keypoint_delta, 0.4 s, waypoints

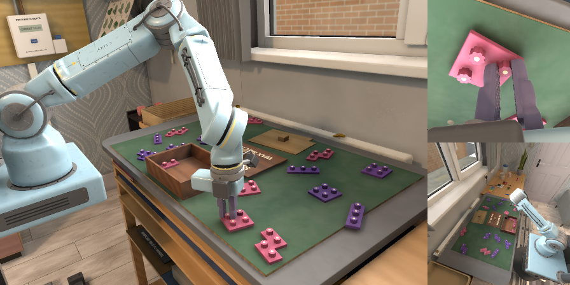R 3 401 610, 0 100 0, -90 0 43, 12. Base. Camera 431, -3 37 93, 100 8 0

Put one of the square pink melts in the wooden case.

R476460543496500504503500497 B500500500
